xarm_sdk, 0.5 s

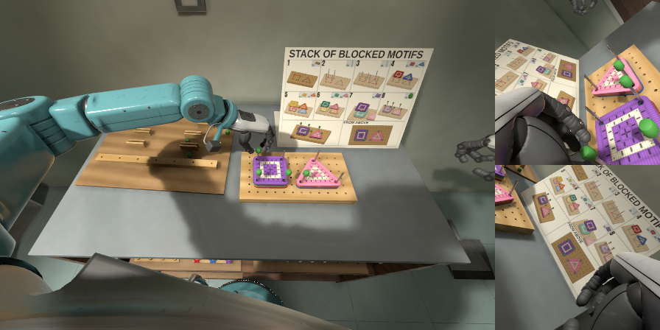R 556 -452 122, 8 9 -99, 71 69 12, 9, tips 18 30 107, 18 64 107, 7 43 74. L 505 75 105, 8 -11 -99, -53 84 -13, 21, tips 15 -29 124, 24 -65 125, 6 -65 125. Base. Head 14 55. Camera 158 17 520, 56 14 -82, 24 -97 0
right.set_servo_cartesian([556.0, -451.8, 121.5, 172.9, -0.4, 134.3])
right.set_gripper_position(83)
right.move_thumb(17.7, 29.5, 106.5)
right.move_index(17.7, 64.4, 107.4)
right.move_middle(6.6, 43.4, 73.9)
left.set_servo_cartesian([504.9, 75.0, 104.9, -172.5, 0.5, -147.8])
left.set_gripper_position(185)
left.move_thumb(15.1, -28.8, 124.2)
left.move_index(24.2, -64.7, 125.1)
left.move_middle(6.4, -64.8, 125.3)
base.move(0.0, 0.0, 0.0)
head.move(14.0, 55.0)

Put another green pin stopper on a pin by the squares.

right.set_servo_cartesian([556.1, -451.6, 121.5, 172.9, -0.4, 134.3])
right.set_gripper_position(84)
right.move_thumb(17.6, 29.5, 106.6)
right.move_middle(6.6, 43.7, 73.5)
left.set_servo_cartesian([503.6, 116.4, 141.6, -173.7, 0.9, -153.7])
left.set_gripper_position(225)
left.move_thumb(15.2, -26.6, 124.2)
left.move_index(24.2, -67.0, 125.1)
left.move_middle(6.4, -67.2, 125.3)
base.move(0.0, 0.2, 0.0)
head.move(13.9, 55.0)
